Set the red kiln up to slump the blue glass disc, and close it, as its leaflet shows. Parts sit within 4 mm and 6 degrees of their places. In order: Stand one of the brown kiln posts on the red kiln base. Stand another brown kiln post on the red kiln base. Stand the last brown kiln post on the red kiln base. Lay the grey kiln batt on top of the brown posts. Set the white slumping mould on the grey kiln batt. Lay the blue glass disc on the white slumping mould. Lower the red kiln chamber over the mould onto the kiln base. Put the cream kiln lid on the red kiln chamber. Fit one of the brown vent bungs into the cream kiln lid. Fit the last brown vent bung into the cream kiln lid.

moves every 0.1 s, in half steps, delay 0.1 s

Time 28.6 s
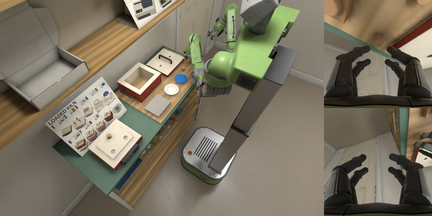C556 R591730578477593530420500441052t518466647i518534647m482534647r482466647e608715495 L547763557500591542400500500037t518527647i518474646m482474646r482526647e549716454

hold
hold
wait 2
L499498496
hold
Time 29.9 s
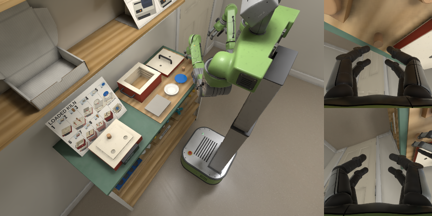C556 R591730578477593530420500441052t518466647i518534647m482534647r482466647e608715495 L547764558500590543400500500037t518527647i518474646m482474646r482526647e549716454

L500530500
L500534500
L500524497499500501500
L500512497
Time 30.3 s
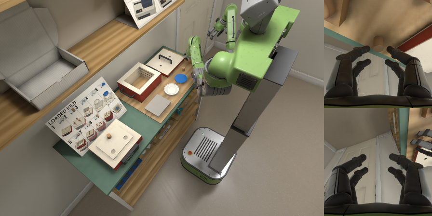C556 R591730578477593530420500441052t518466647i518534647m482534647r482466647e608715495 L547769558501591542400500501037t518527647i518474646m482474646r482526647e549716454

L500502497500500500500
hold
hold
Lt500496499i500502500m500503500r500497500
Lt500494499i500508500m500505500r500495500
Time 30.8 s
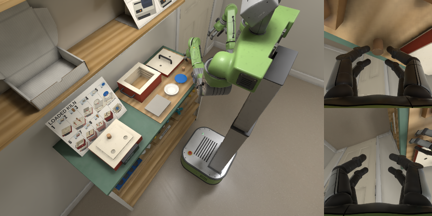C556 R591730578477593530420500441052t518466647i518534647m482534647r482466647e608715495 L546770558501591542400500501036t518526647i518474646m482475646r482526647e549716454

Lt500494500i500506500r500495500
Lt500495500m500505500r500495500
Lt500496500i500504500m500505500r500495500
Lt500499500i500501500m500501500r500499500
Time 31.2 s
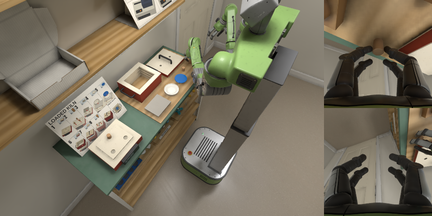C556 R591730578477593530420500441052t518466647i518534647m482534647r482466647e608715495 L546770558501591542400500501023t518519647i518480647m482481646r482519647e549716454

Lt500493498i500510497m500509497r500491497
Lt500487495i500518493m500516493r500483493
L501496496t500488495
L501478496t500488496i500517494m500509497
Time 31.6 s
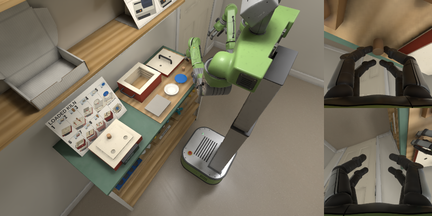C556 R591730578477593530420500441052t518466647i518534647m482534647r482466647e608715495 L546770558501591542400500501019t518517646i518482646m482493641r482506642e549716454

L498460493t500489496i500516494m500503499r500497499
L487452482500498500500t500490497i500515495m500502500r500498500
L475456465497494500500i500514496r500499500
L461460443497490500500r500498500
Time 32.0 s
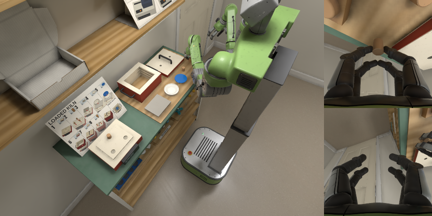C556 R591730578477593530420500441052t518466647i518534647m482534647r482466647e608715495 L543761553500591541400500498020t518517646i518482646m482493642r482507643e548717452

L449462426497486500500i500514495
L440468412496484499500t500492497i500512496m500500501r500500501
L436474408496482499500t500494498i500510497m500497501r500502501
L433480405497478500500t500495498i500508497m500496501r500504501
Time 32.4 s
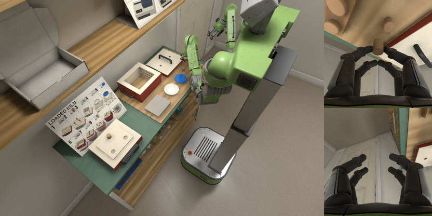C556 R591730578477593530420500440052t518466647i518534647m482534647r482466647e608715495 L532755538496592540401501488020t518518647i518482647m482492643r482507644e545723440

L433484405496476501500t500496499i500506498m500495502r500505501
L432486406494476500500t500496499i500505498m500495502r500505501
L430488405494474500500i500507498m500498501r500501501
L430490405494472500500t500494498i500508498m500501500r500499500
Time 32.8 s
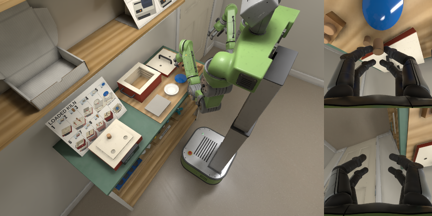C556 R591730578477593530420500441052t518466647i518534647m482534647r482466647e608715495 L518752519489592537404500471021t518518647i518481646m482487645r482512645e542727428

L430492405494470500500t500493498i500510497m500503499r500497499
L429494406496470499500i500509497
L429494406496470499500r500499500
L429496406493468499500t500495498i500507498m500499500r500501500
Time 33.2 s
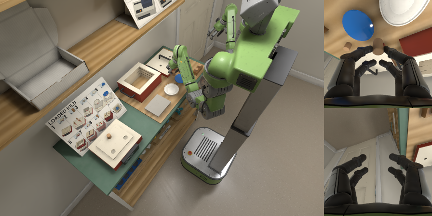C556 R591730578477593530420500441052t518466647i518534647m482534647r482466647e608715495 L504751500483593532412500452020t518518647i518482647m482490644r482510644e541729417

L430496405493468499500m500498501r500502501
L428498405494466500500t500496499i500506499m500497501r500503501
L428498405496466499500r500502501
L429498406496466499500i500507498m500499500
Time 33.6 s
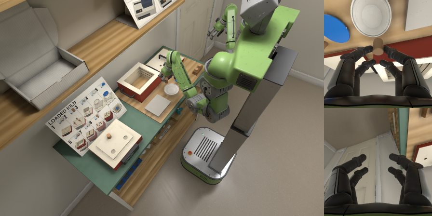C556 R591730578477593530420500441052t518466647i518534647m482534647r482466647e608715495 L489750480478594525426500433021t518518647i518481647m482487645r482512645e540729409

L430498405494466497500i500506498
L430498405496464499500i500505498m500499500r500501500
L430500405496464499500t500496499m500498501
L432500404496466499500t500497499i500504499r500502501
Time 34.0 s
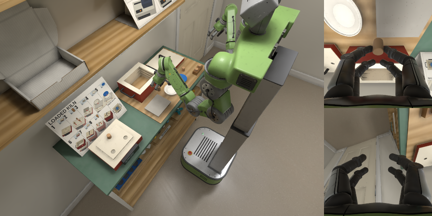C556 R591730578477593530420500441052t518466647i518534647m482534647r482466647e608715495 L475750461474595516444499417021t518518647i518481647m482486645r482513645e539728404

L432498404497466500500
L435498404499466501500r500501500
L435498404499464501500
L436498402499466501500
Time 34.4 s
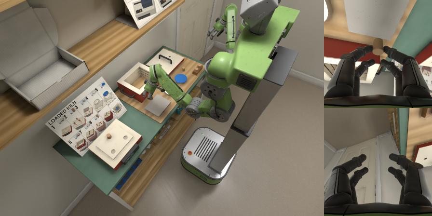C556 R591730578477593530420500441052t518466647i518534647m482534647r482466647e608715495 L461750441472596509466499406021t518518647i518481647m482485646r482514646e536727400

L435498404500466503500
L436498402501466504500i500505498
L436498402500468506500t500496499i500506498r500499500
L437498401499468504500m500501500
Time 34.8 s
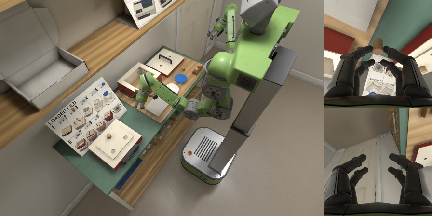C556 R591730578477593530420500441052t518466647i518534647m482534647r482466647e608715495 L447750421469595503489499401021t518518647i518481647m482485646r482514645e531726398

L440500401499468504500
L442500399499470504500
L442498399499472507500i500505499m500499500
L444498399499472507500t500497499i500504499r500501501
